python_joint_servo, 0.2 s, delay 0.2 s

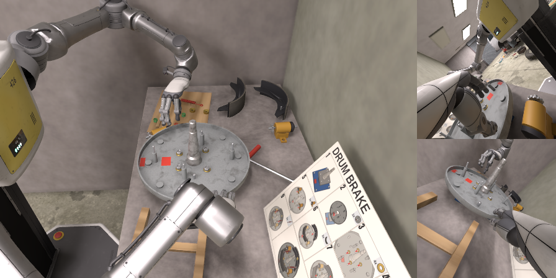R joints 41 45 -28 101 84 -80 -35, 636 -199 79, 0 2 -100, 17 99 2, 39, tips 31 105 101, 29 155 105, 5 165 111, -19 156 105. L joints 63 77 -68 107 152 -61 -95, 507 220 137, -1 -43 -90, 37 84 -40, 67, tips 12 -11 134, 25 -97 136, 7 -92 135, -11 -43 71. Torso joints 669. Base. Camera 588 -667 804, 4 76 -65, 100 -5 0
right.servo_j([0.719, 0.782, -0.489, 1.763, 1.467, -1.403, -0.610])
right.gripper.move(0.039)
right.move_thumb(0.031, 0.105, 0.101)
right.move_index(0.029, 0.155, 0.105)
right.move_middle(0.005, 0.165, 0.111)
right.move_ring(-0.019, 0.156, 0.105)
left.servo_j([1.101, 1.343, -1.191, 1.864, 2.648, -1.057, -1.658])
left.gripper.move(0.067)
left.move_thumb(0.012, -0.011, 0.134)
left.move_index(0.025, -0.097, 0.136)
left.move_middle(0.007, -0.092, 0.135)
left.move_ring(-0.011, -0.043, 0.071)
torso.move(0.669)
base.move(0.000, 0.000, 0.000)

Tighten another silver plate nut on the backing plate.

right.servo_j([0.725, 0.780, -0.502, 1.759, 1.458, -1.407, -0.606])
right.gripper.move(0.041)
right.move_middle(0.005, 0.171, 0.101)
right.move_ring(-0.019, 0.156, 0.106)
left.servo_j([0.533, 1.568, -0.801, 2.054, 2.840, -0.726, -1.681])
left.gripper.move(0.041)
left.move_thumb(0.013, -0.033, 0.131)
left.move_index(0.025, -0.084, 0.135)
left.move_middle(0.007, -0.079, 0.133)
left.move_ring(-0.011, -0.043, 0.069)
torso.move(0.671)
